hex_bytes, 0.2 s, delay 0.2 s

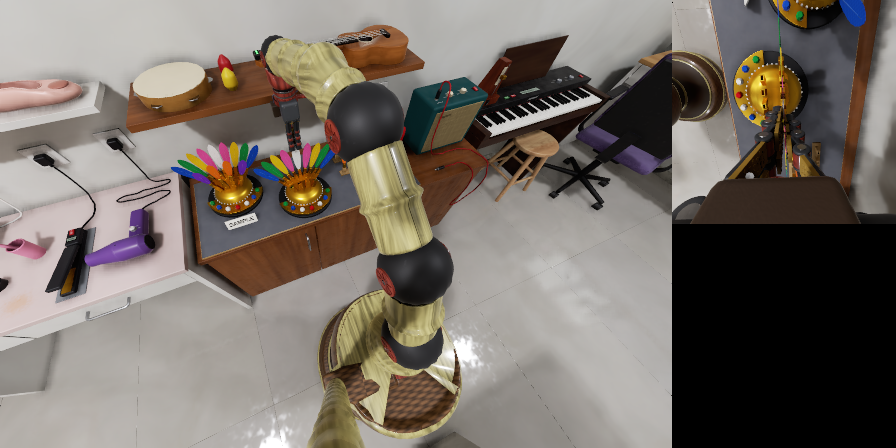R -147 546 656, -1 100 2, -38 -2 93, 2. Base. Camera 808, 0 86 51, 100 0 0

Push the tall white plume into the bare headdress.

800800800800800800DF4800800800
